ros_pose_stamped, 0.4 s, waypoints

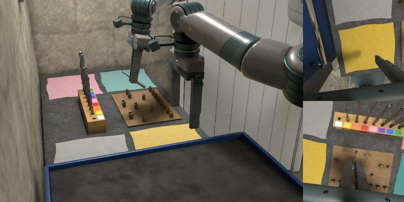R 672 -46 939, 16 4 -99, 25 -97 0, 9. L 531 263 954, 0 0 -100, 25 -97 0, 128. Camera 656 1120 1378, -4 -91 -41, -100 4 -1
right_pose: {position: {x: 0.6721, y: -0.0463, z: 0.9389}, orientation: {x: -0.989, y: -0.125, z: -0.082, w: 0.012}}
right_gripper: {position: 0.0086}
left_pose: {position: {x: 0.5308, y: 0.2632, z: 0.9541}, orientation: {x: 0.992, y: 0.125, z: 0.000, w: 0.002}}
left_gripper: {position: 0.1280}

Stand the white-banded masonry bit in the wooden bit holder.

right_pose: {position: {x: 0.7134, y: 0.0282, z: 0.9533}, orientation: {x: -0.934, y: -0.117, z: -0.335, w: 0.043}}
right_gripper: {position: 0.0000}
left_pose: {position: {x: 0.5308, y: 0.2631, z: 0.9542}, orientation: {x: 0.992, y: 0.125, z: 0.000, w: 0.002}}
